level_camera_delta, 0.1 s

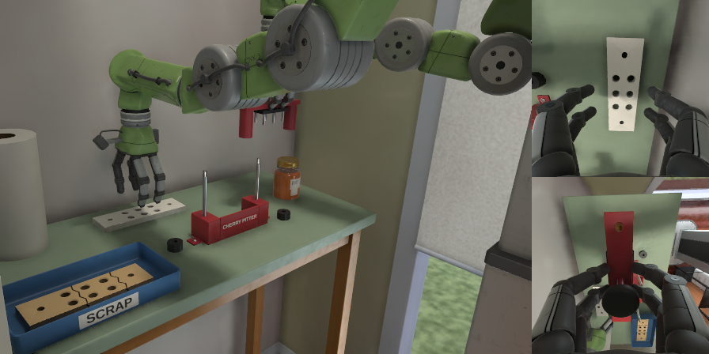R 21 185 1049, 0 100 0, 70 0 -71, 26, tips 18 -21 145, 18 21 145, -18 21 146, -18 -21 145. L -254 375 924, 0 100 -1, -68 1 73, 74, tips 18 45 146, 18 -45 147, -18 -45 146, -18 45 146. Base. Camera 1246, 2 33 94, 100 -6 0

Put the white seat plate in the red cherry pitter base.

R500499500500500500485t500530485i500456472m500455472r500543473 L500504510501500500501t500500500i500500500m500500500r500500500 B500500500
